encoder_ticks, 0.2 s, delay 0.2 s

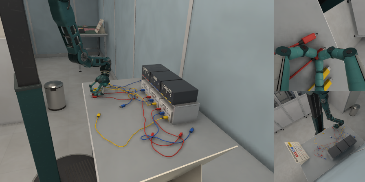R joints -29 10 67 -19 -107 -93, 258 121 8, -58 9 -81, -26 92 29, 8, tips 0 -15 136, 5 3 134, -14 8 136. Torso joints 827. Base. Camera -112 -1034 596, 48 77 -42, 85 -52 3
1714,2157,2807,1827,830,990,8,0,-15,136,5,3,134,-14,8,136,827,0,0,2048

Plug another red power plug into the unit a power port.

1735,2153,2877,1819,776,965,0,0,-9,132,2,2,133,-6,3,130,827,0,0,2048
